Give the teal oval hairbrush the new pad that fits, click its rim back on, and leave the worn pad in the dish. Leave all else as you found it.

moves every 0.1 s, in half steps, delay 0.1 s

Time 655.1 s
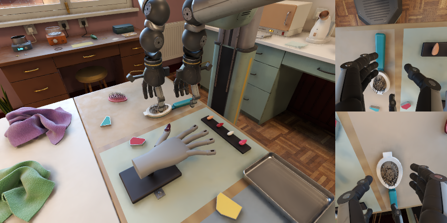C537 R484597396499600502458498591086t500447645i523551647m500551647r477551647e468488459 L515596399496600507544508410060t500540645i523462647m500462647r477462647e566495348

hold
L501498502
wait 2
L501498504
R502496506 L502496506
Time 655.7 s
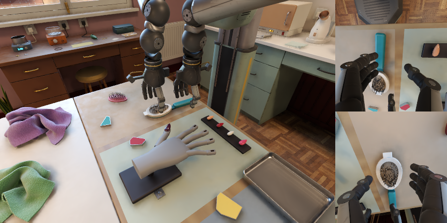C537 R484597396499600502458498591086t500447645i523551647m500551647r477551647e468488459 L515596399496600507544508411060t500540645i523462647m500462647r477462647e566495348

hold
hold
hold
R502514499 L499502502
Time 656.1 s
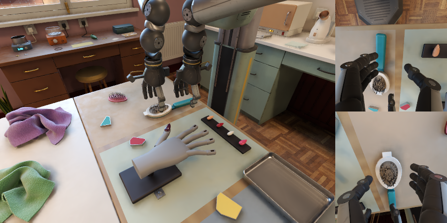C537 R484596396499600502458498591086t500447645i523551647m500551647r477551647e467488459 L515596399496600507544508410060t500540645i523462647m500462647r477462647e566495348

R503530495 L498504501
R501534498500498500500 L498506501
R500528500e499536496 L498508499
R502522501 L498510501500502500500
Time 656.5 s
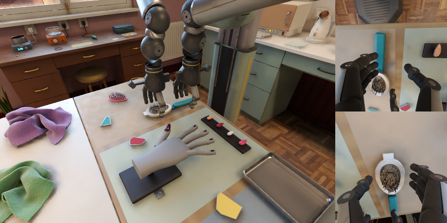C537 R485603395499600502457498590086t500447645i523551647m500551647r477551647e468494457 L514598399496600507544508411060t500540645i523462647m500462647r477462647e566496348

R501514504t500502500i500498500m500498500r500498500 L496512501500504500500
R501506504t500505500i500495500m500495500r500495500 L496512499
Rt500509500i500492500m500492500r500492500 L498512499500502500500
Rt500511500i500490500m500490500r500490500 L498512501
